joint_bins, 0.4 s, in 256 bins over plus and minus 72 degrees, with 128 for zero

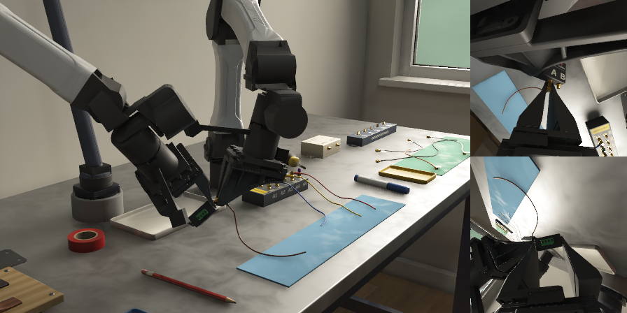R joints 49 -3 129 20 60 -97, 277 16 72, -5 69 -72, -44 -66 -60, 45. L joints 31 9 109 63 74 87, 273 69 81, -14 -23 -96, -83 56 -1, 8. Camera 920 -606 417, -65 71 -27, 74 67 0

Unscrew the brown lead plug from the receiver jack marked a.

128 128 128 128 128 128 118 128 131 124 133 127 131 79
